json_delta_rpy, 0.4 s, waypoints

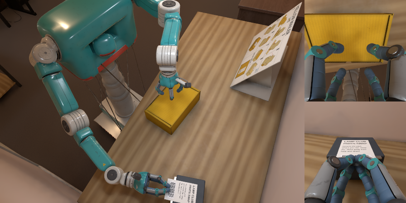R 750 -324 77, 89 46 -4, 30 -64 -70, 4, tips 0 -9 124, 7 0 125, 0 8 124, -9 0 124. L 534 -24 194, 1 0 -100, 73 -68 0, 54, tips 0 34 123, 34 0 123, 0 -33 123, -33 0 123. Base. Camera 890 -416 939, -43 34 -83, 75 66 -12

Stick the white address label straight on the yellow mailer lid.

{"right": {"position": {"x": -8.0, "y": -3.4, "z": 25.2}, "grip": 0.00, "thumb": {"thumb_x": 0.0, "thumb_y": 18.2, "thumb_z": -11.7}, "index": {"index_x": -24.5, "index_y": 0.0, "index_z": -19.0}, "middle": {"middle_x": 0.0, "middle_y": -23.5, "middle_z": -17.8}, "ring": {"ring_x": 25.2, "ring_y": 0.0, "ring_z": -18.0}}, "left": {"position": {"x": 0.2, "y": 0.1, "z": -0.2}, "grip": 0.43, "thumb": {"thumb_x": 0.0, "thumb_y": 0.2, "thumb_z": 0.0}, "index": {"index_x": 0.3, "index_y": 0.0, "index_z": -0.3}, "middle": {"middle_x": 0.0, "middle_y": -0.7, "middle_z": 0.0}, "ring": {"ring_x": -1.0, "ring_y": 0.0, "ring_z": -0.2}}, "base": {"forward": 0.1, "left": 0.0, "turn_left": 0.0}}
